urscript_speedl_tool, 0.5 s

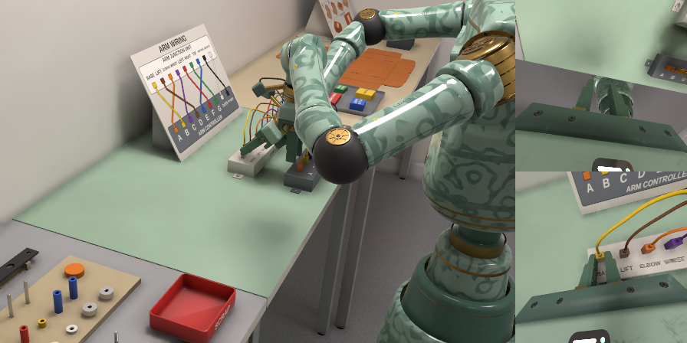R 24 664 1439, -66 70 26, 37 -1 93, 15. L 118 549 1180, 1 100 0, 38 -1 93, 27. Base. Camera 729, 3 45 89, 100 -7 0

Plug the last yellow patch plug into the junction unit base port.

speedl(in_tool([-0.018, 0.000, 0.018, 0.00, 0.00, 0.00]), a=5) # right
rq_move(255) # right
speedl(in_tool([-0.001, 0.000, 0.000, 0.00, 0.00, 0.00]), a=5) # left
rq_move(193) # left
set_base([0.000, 0.000, 0.000])
